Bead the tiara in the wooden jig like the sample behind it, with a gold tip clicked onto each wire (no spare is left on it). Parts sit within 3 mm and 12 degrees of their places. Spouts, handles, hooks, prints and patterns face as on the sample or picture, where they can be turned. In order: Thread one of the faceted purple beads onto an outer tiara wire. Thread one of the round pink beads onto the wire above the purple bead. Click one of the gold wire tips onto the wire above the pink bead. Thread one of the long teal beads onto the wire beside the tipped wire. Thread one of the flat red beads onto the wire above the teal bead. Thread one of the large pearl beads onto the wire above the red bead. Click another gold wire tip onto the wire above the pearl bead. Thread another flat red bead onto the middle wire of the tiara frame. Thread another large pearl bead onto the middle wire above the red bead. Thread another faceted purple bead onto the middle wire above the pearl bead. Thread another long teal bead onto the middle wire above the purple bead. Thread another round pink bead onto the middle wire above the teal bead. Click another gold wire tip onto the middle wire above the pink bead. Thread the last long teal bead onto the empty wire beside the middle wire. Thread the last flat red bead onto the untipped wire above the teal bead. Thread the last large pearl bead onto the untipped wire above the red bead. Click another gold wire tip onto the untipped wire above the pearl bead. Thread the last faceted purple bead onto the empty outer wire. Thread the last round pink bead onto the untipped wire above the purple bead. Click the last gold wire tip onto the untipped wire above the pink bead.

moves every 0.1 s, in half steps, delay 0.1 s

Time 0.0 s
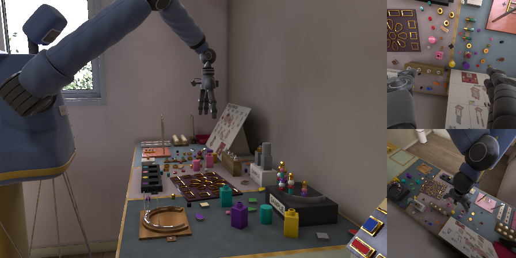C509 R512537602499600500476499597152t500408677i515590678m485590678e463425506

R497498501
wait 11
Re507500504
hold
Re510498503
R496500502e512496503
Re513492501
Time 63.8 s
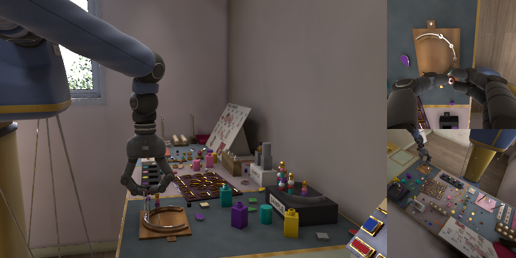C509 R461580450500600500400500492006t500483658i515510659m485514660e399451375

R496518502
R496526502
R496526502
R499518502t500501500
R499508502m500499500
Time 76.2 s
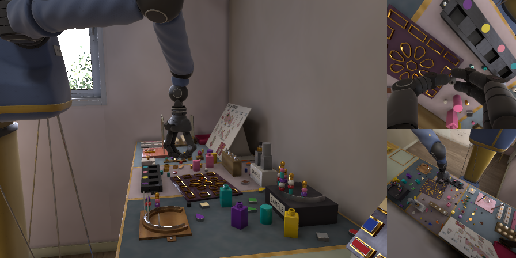C509 R479576535500600500422500563005t500484658i515508659m485516660e471446438

R475492394500492500500e434492400
R473492393499492502500
R473490393497492501500
R473492393497492501500
R473492393500490500500e408500408
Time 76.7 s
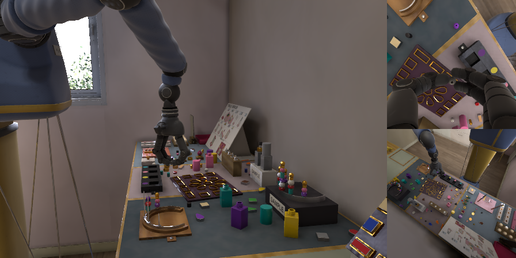C509 R473574505500600500417500556005t500484658i515508659m485516660e451445410

R473492393500490500500e399500407
R471492392499492502500e395504414
R473490393497492501500e390508418
R473492393498492499500e388512426
R472494398498492499500
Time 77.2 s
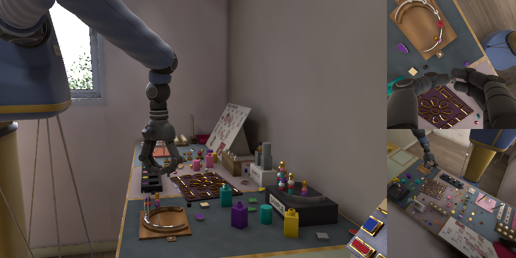C509 R466572476500600500413500549005t500484658i515508659m485516660e422446387

R475496401497492501500
R477500410497492501500
R478504419500494500500
R484508441500496500500
R489510463
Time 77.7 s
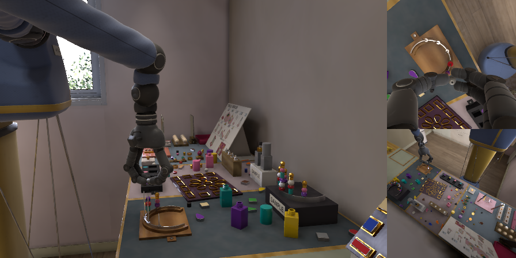C509 R461574453500600501410500543005t500484658i515508659m485516660e398450375

R497506486
hold
hold
R496498502498500499500
hold
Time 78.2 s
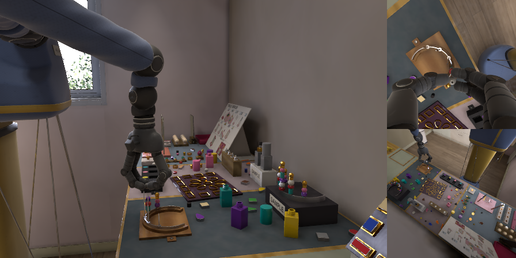C509 R461575451500600500410500543005t500484658i515508659m485516660e397450374

R497496501
hold
hold
R498496503
R499496506
hold
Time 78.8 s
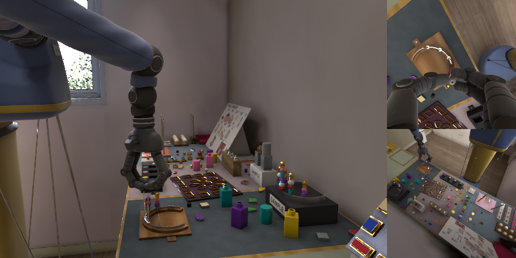C509 R461575451500600500410501543005t500484658i515508659m485516660e397450375

hold
hold
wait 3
R497510501
R497522498
R497522498
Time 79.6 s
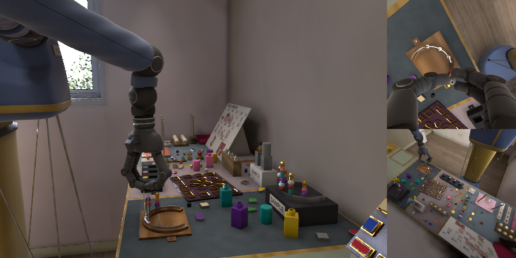C509 R461577451500600500410500543005t500484658i515508659m485516660e398450375

R499518502
R499518502
R497518501
R497518501
R497518501
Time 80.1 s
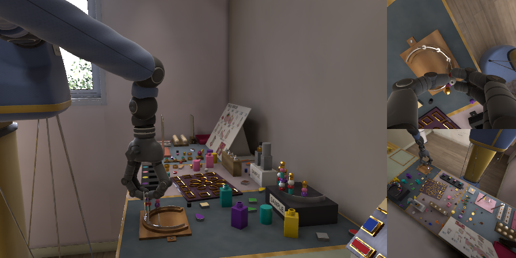C509 R461583451500600500410500543005t500484658i515508659m485516660e400451376

R497512501t500501500m500499500
Rt500499500i500501500m500501500
Rt500498500i500503500m500502500
Rt500496500i500504500m500504500
Rt500496500i500504500m500504500
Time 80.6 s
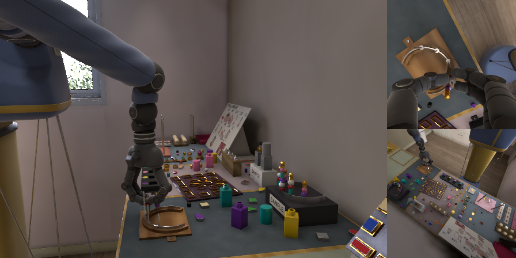C509 R461585450500600500410500543008t500483659i515510659m485517660e400451376

Rt500498500i500507500m500502500
Ri500507501m500499500
hold
Rm500499500
hold
